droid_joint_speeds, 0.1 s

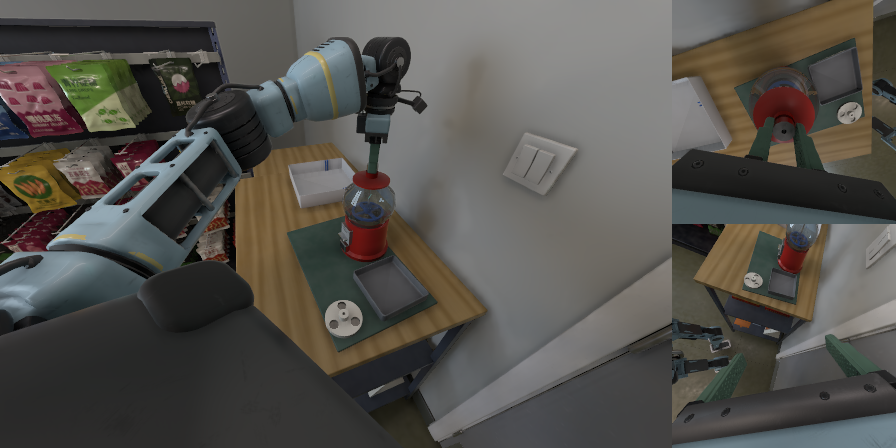R joints 43 131 14 142 -29 42 -50, 310 -193 1215, 38 50 -78, 92 -11 38, 110. L joints 126 33 -87 58 -86 105 -35, 617 310 1126, 0 0 -100, -87 -49 0, 28. Torso joints 446. Base. Head 39 40. Camera 157 54 1369, 60 48 -64, 63 -78 0

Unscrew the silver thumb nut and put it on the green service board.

[-0.01, 0.00, 0.00, 0.00, 0.00, 0.00, 0.00, 0.00, 0.00, -0.02, 0.00, -0.02, 0.00, -0.01, 2.10, 0.79, 0.000, 0.000, 0.000, 0.00, 0.00, 0.00]
